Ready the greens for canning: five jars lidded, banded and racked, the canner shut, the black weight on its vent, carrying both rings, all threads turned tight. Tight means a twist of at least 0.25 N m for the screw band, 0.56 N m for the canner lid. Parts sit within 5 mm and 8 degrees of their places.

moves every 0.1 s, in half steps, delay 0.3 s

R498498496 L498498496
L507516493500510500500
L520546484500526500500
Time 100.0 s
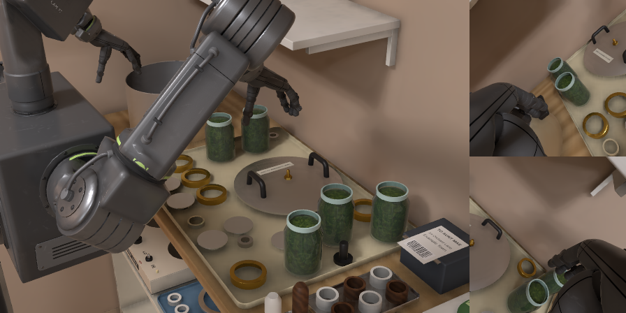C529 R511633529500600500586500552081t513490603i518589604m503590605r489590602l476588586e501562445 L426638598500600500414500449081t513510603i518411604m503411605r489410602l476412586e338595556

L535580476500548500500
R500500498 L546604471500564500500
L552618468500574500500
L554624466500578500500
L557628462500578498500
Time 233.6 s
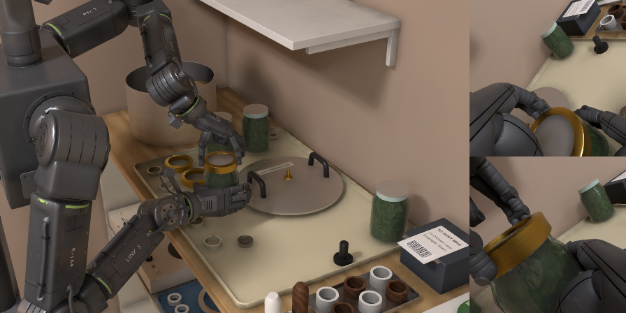C529 R486686550514526596599500486081t512481599i518598599m504598600r490599597l477594581e415689450 L486668547500600500401500489068t514501605i521421606m506420605r491464547l482465543e440598612

hold
Rt500504502i500498502m500496502r500496503l500492506
Rt500506503i500497503m500495503r500495503l500491506
Ri500496503r500494503
Ri500492504m500496503r500493503l500496502
Rt500503502i500491504m500495503l500495502
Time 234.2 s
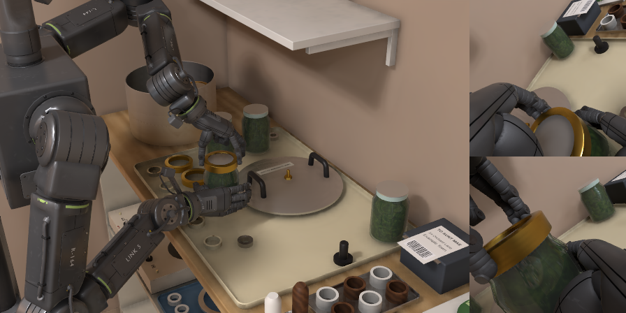C529 R486687550514526596599500486081t512482600i518598599m504596601r490597598l477590584e415689450 L486668547500600500401500489068t514501605i521421606m506420605r491464547l482465543e440598612

Rt500499500i500497501m500495502r500495501l499495502
Rm500494501r500496500l499495502
Rm500495500r500495500l499501500
Rm499495500r500494500 Li497518500m500519498
Rm499495500r500494500
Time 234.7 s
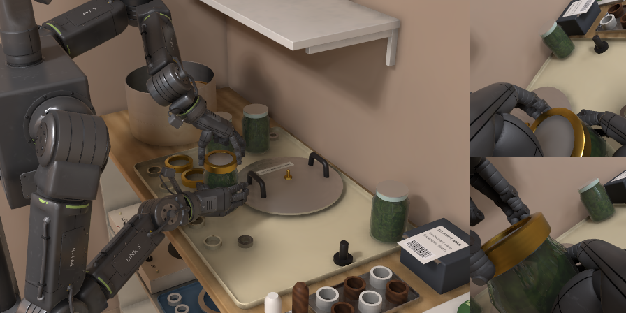C529 R486687550514526596599500486081t512485602i518591603m504589605r490588602l477578591e416689450 L486668547500600500401500489068t513501605i521421606m506421605r491464547l482465543e440598612

Rm500495500r500494500
R496498500m500495500r499494500
Rm500495500r499494500
Rm500495500r500499500
Rm500495500
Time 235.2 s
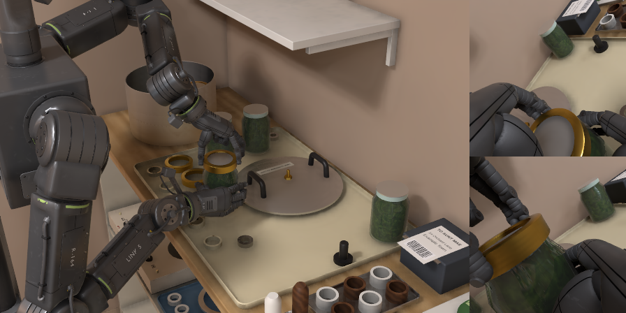C529 R486687550514526596599500486081t512483601i518590604m503581605r490580602l477579590e416689450 L486668547500600500401500489068t513501605i520421606m505421606r491464547l482465543e440598612

Rt500513505i500495502m500499500
R496498500t500524506i500489503m500496500
Rt501534505i500484504m500492499r500499501l500499500
Rt501532504i500484503m500489499r500495501
Rt501529503i500486503m500488499r500492501
Rt501527503r500493500l500502500
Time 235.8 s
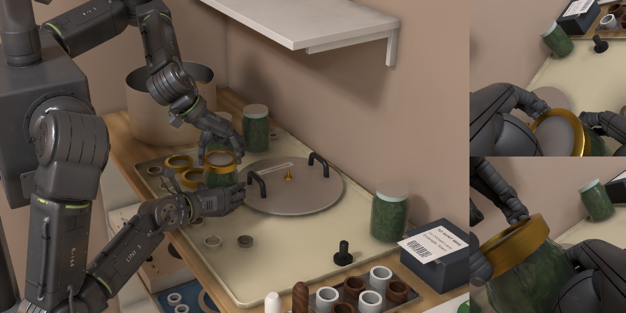C529 R486687550514526596599500486080t512490603i517586605m503579605r490580602l477579590e416689450 L486668547500600500401500489068t513501605i520421606m505421606r491464547l482465543e440598612

Rm500487499r500493500
hold
Rt500526503r500493500l500499501
hold
R498498500500488500500 L496496500500516500500
R498498500500472500500 L496496500500538500500
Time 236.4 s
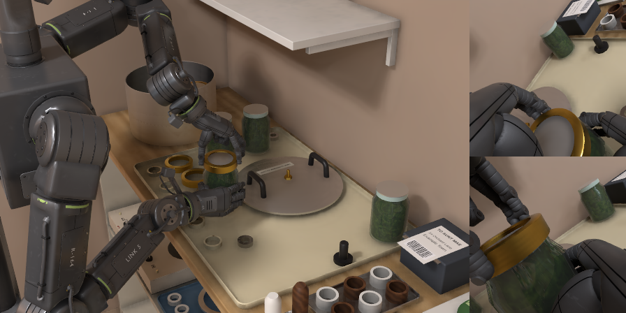C529 R486687550514525596599499486077t512492604i517585605m503579605r490579602l477579590e415689450 L486668547500600500401500489068t513501605i520421606m505421606r491464547l482465543e440598612

R498498500500452500500 L498496500500564500500e466496534
R498498500500438500500 L498498498498584500500
R498498498498428500500 L498498498498598498500e458482533
R498498498498424500500 L498498500498604498500
R500498496498426502500 L498496500498604498500
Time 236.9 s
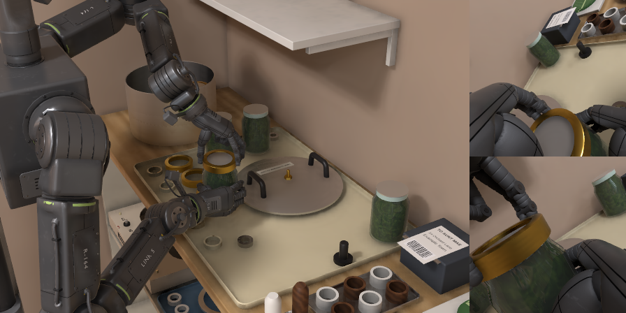C529 R485687550493525597600499507078t512492604i517585605m503579605r489579602l477579590e434686439 L486668547499600501401498517068t513502605i519422606m505421606r491464547l482465543e435597617

R501496494498430502500t502525503l500501500 L502494500496598496500t501460496i499515500m501516498e487490507
R505496495498434500500 L504492498495592495500e493544521
R507496495498436500500e664346544 L504494498495592495500e501586528
R506498497498434498500 L502496500494596497500
R502498496498428498500 L498496500494600497500t498459496i498516500
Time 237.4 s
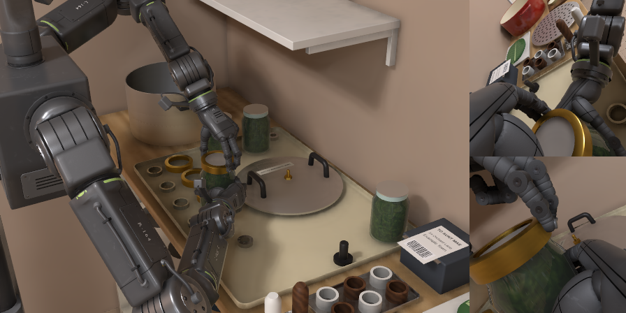C529 R483687550446524581583500556077t512492604i516585605m503579605r489579602l477580590e477662430 L485669547498600502435497576068t515503605i520423606m505423606r491464547l482465543e431594620

R500498496496426496500 L496496500494602499500e527582489
R499498494496430496500e562436590 L496496498494594499500
R498498496496440496500 L496496498496580500500
R496498496496460498500t499524503r500494501 L496496498498554500500t497463495i498520500m501520497
hold
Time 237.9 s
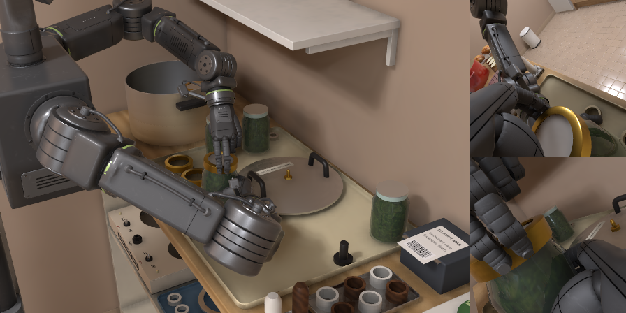C529 R484686548415524548549499587077t513493604i516585605m503578605r489578602l477579590e499640445 L486668548500600500496500600068t515500605i520420606m505420606r491464547l482465543e435612621

Ri501487503r500492501
hold
hold
R496500502t501522503m500489499r500494500 Lt498465496i497522500m500523497
Rt500511503i500493502m500495500r500497500
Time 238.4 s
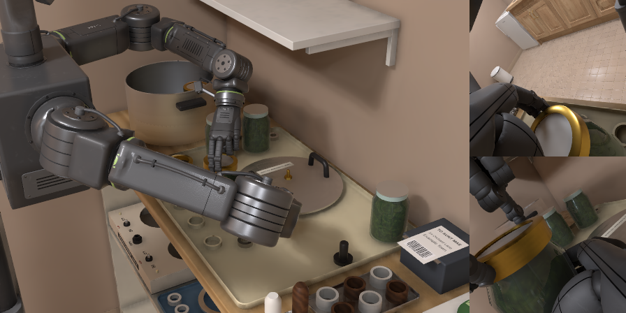C529 R484686547409525532533500594079t511492604i517587605m503578605r489579603l477579590e502637451 L486668547500600498519502598067t514499605i521419605m506418606r491464547l482465543e438615618

Rt500501500i500501500m500501500r500501500
Rt500500499l500501500
R494498499t500501500i500501500m500502500r500502500l500502499
Rt500499499i500501499m500502500r500502500l500503499
Rt500497498i500503498m500503500r500503500l500503498
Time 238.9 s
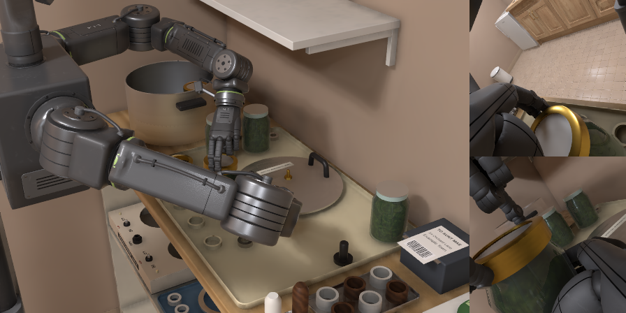C529 R484687548408525531533500595081t511489603i517589604m503580606r490580602l477579590e502637451 L486669547500600499519501598068t513499605i521419605m506419606r491464547l482465543e438616618

Rt500493497i501506496m500512499r500510499l500508496
Rt502494497i501507496m500517495r500514496l500511493
Rt502496499i500504498m500513496r500514496
Rt502500500i500501500m500505497r500507497
R500498500m500499500r500501499l499504497 L496494500500498500500t503463496m500521497
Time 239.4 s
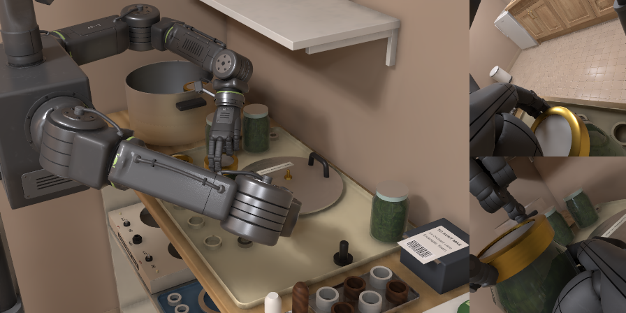C529 R484686548409525532533500594081t511484600i518594601m503592604r490590601l477587586e502637451 L486669547500600499519501598068t511500605i521420606m506419606r491464547l482465543e438615618

R504498498502504500500l499502498 L496494500500494500500
R504498496500518500500 L496496500500476500500e489488511
R505500495500534500500t500499500 L496496500500454500500
R499498494500552500500 L496494500500430500500
R495498493500564500500 L494494499500414498500t504463496e465446526
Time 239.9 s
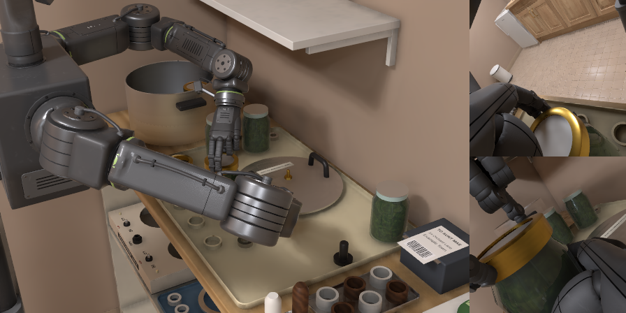C529 R485687547409525534535500594081t513484600i518595601m503596602r489596599l477590584e502637450 L486669547500600500516500599068t511500605i521420606m506419606r491464547l482465543e437615618

R493498495500568500500 L494492499500408498500
R493498495500568500500 L496492500498410498500
R492500497500564500500 L496492500498412500500e488404484
R490500497498562500500 L496494498498414502500e496426481
R493500495498562500500 L494494497498416502500e502462484
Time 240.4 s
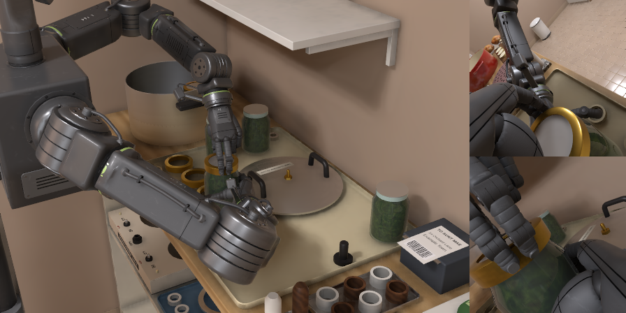C529 R485686548430525567570500572081t513483600i518595601m503596602r489596599l477590584e491647435 L486669547500600501461499592068t513500605i521420606m506420606r491464547l482465543e431604622

R495500493498568500500 L494494497498412500500
R499502494500574500500 L498492498498404498500
R499502494500578500500 L500492500498400496500
R499502492500578500500e252600589 L502490498498398496500
R499502492500574500500e270566608 L502492500500406496500e543502457
